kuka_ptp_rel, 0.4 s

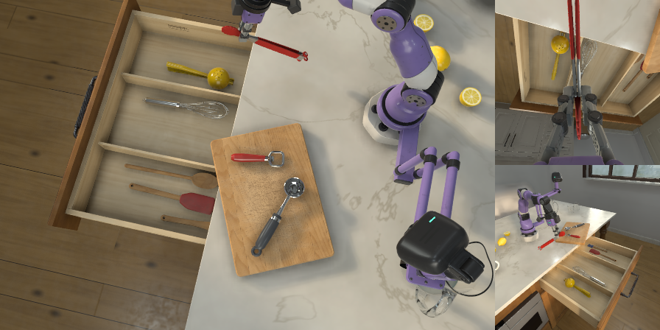R joints 14 31 63 -26 73 -7, 423 -57 355, 21 8 -97, -32 95 1, 8. Camera 296 452 1161, 6 -24 -97, -98 -21 -1

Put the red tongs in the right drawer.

PTP_REL {A1 -5.09, A2 0.38, A3 -1.45, A4 4.43, A5 -2.28, A6 -15.85}
GRIP(3.9)
